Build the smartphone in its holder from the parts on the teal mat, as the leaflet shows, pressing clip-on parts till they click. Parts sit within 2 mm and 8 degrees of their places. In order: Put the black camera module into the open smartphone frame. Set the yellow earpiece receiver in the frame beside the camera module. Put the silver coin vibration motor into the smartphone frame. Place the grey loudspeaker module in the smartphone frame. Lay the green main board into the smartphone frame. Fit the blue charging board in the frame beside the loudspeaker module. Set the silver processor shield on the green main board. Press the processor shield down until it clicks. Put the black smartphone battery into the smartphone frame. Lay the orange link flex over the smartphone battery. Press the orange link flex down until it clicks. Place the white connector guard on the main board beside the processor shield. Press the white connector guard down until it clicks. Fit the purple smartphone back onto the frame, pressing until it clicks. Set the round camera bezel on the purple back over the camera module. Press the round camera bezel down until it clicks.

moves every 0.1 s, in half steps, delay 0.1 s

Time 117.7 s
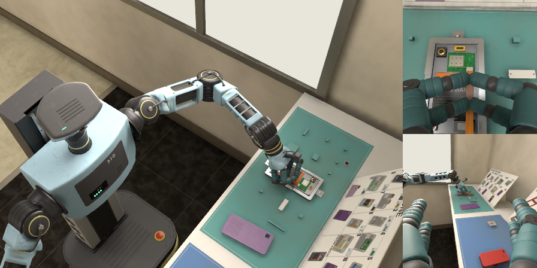C555 R424750305580507560561490421112t519434631i519566631m481566631r481434631e355804314 L570815422549579462439499421000t519506609i519494609m481494608r481506608e502789505

L500520502
L500524502
L500526502t500499499i500502499m500502500
Lm500501500
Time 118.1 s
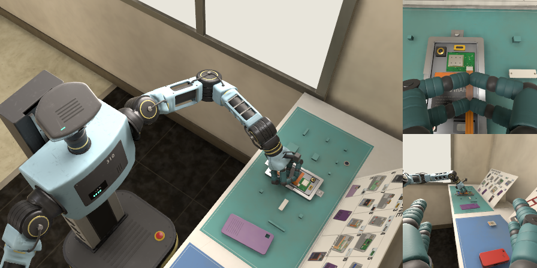C555 R424750305580507560561490421112t519434631i519566631m481566631r481434631e355804314 L570816421549578462439499421000t519506609i519494609m481494607r481506607e502789505

hold
L500514502r500499501
L499504504i500502498
L499494504
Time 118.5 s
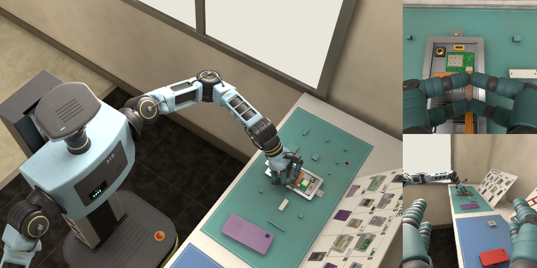C555 R424750305580507560561490421112t519434631i519566631m481566631r481434631e355804314 L570816421548579462439499421000t519506609i519493609m481493606r481506606e502789505

L499488504t500499499m500501501r500500501
L500486502i500501499
hold
hold
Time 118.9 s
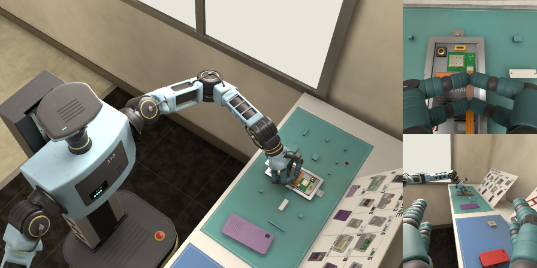C555 R424750305580507560561490421112t519434631i519566631m481566631r481434631e355804314 L570814422548579462439499421000t519506609i519493609m481493608r481507608e502789505

hold
Lr500499499
Lm500502499
L498494502t500501500i500500499m500499500r500501500
L498486502t500510501i500491501m500492502r500508502
L497476495t500516502i500482502m500483503r500517503
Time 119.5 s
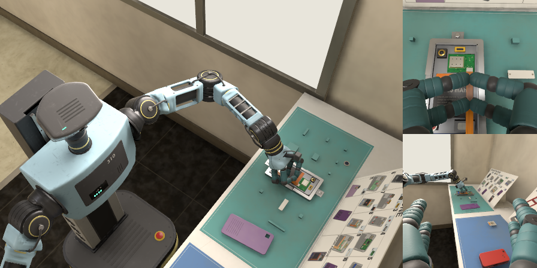C555 R424750305580507560561490421112t519434631i519566631m481566631r481434631e355804314 L570814422549579462439499421000t519507609i519493609m481493608r481507608e502789505

L493470482498500498500t500520502i500480502m500481502r500519502
L489470459t500514501i500486501m500486501r500514501
L482472434497500495500t500507500
L478478414495500493500
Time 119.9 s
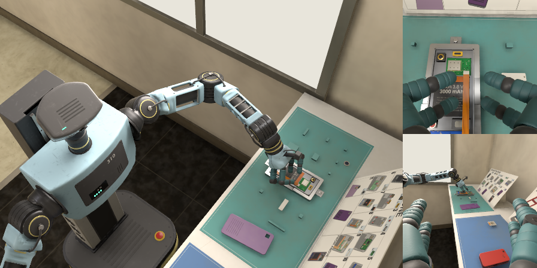C555 R424750305580507560561490421112t519434631i519566631m481566631r481434631e355804314 L569809418549578462439499421036t519527611i519474611m481475611r481525611e505790500

L475488406495502493500
L478498414495502493500t500500501
L481512429495502493500t500500501
L487520453t500499500
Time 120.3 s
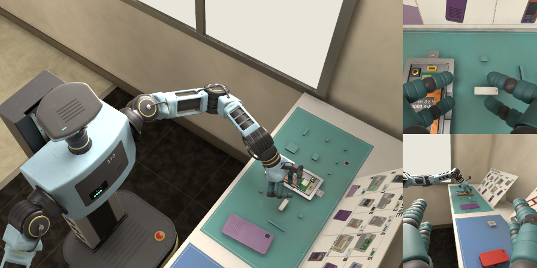C555 R424750305580507560561490421112t519434631i519566631m481566631r481434631e355804314 L566808404551576460438500421037t519527611i519474611m481474611r481526611e508794490

L491520474t500500499
L496514489
hold
hold
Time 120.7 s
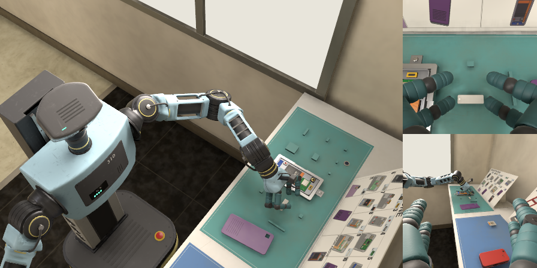C555 R424750305580507560561490421112t519434631i519566631m481566631r481434631e355804314 L565811399553574459438500421037t519526611i519474611m481474611r481526611e509796488

hold
hold
L498512502
L498522502500498500500
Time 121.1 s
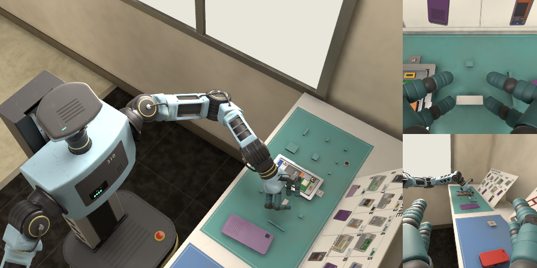C555 R424750305580507560561490421112t519434631i519566631m481566631r481434631e355804314 L565811398553574458438500421037t519526611i519474611m481474611r481526611e509796488

L498530502
L500530502
L500524502
L500518502
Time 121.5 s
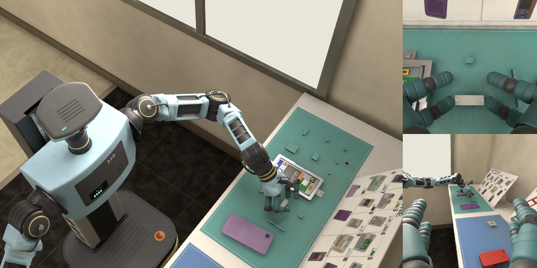C555 R424750305580507560561490421112t519434631i519566631m481566631r481434631e355804314 L565816398553574459439500421037t519526611i519474611m481474611r481526611e508797489

L500512502
L500508502
hold
hold
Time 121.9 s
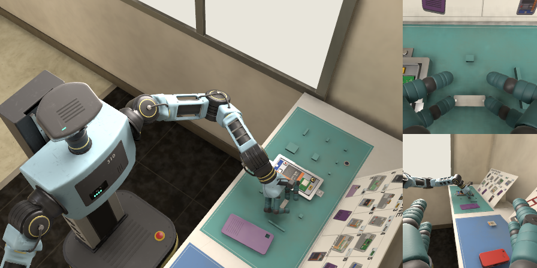C555 R424750305580507560561490421112t519434631i519566631m481566631r481434631e355804314 L565818398553574459439500421037t519526611i519474611m481474611r481526611e508798489

hold
Lt500496498i500503498m500503498r500497498
hold
Lt500496499i500504499m500504499r500497499
Lt500495500i500504499m500504499r500496499
Li500505500m500505500r500495500
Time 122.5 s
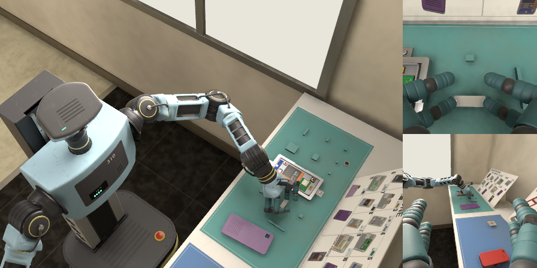C555 R424750305580507560561490421112t519434631i519566631m481566631r481434631e355804314 L565818398553574459439500421030t519522609i519477609m481476609r481524609e508798489

Lt500500499i500501500m500501500r500499500
Lt500499498i500504497m500506497r500495497
L500500502t500496496i500509494m500511493r500489493
Lt500491494i500514490m500517489r500483489
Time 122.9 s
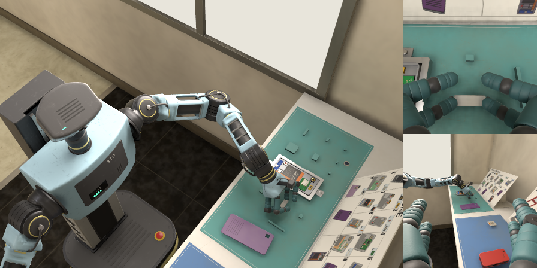C555 R424750305580507560561490421112t519434631i519566631m481566631r481434631e355804314 L565818398553574459439500421021t519519607i519482607m481477610r481524610e508798489

Lt500492495m500517488r500482488
Li500507496
Lt500504502i500491507m500505499r500495499
Lt500505503m500506499r500494499
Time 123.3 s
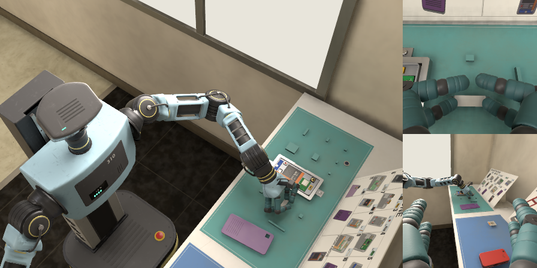C555 R424750305580507560561490421112t519434631i519566631m481566631r481434631e355804314 L565818398553574459439500421006t519514606i519491602m481477610r481524610e508798489

Lm500507499r500493499
Lm500508498r500492498
Lr500491498
Lm500509497r500490497
Lm500510496r500489496
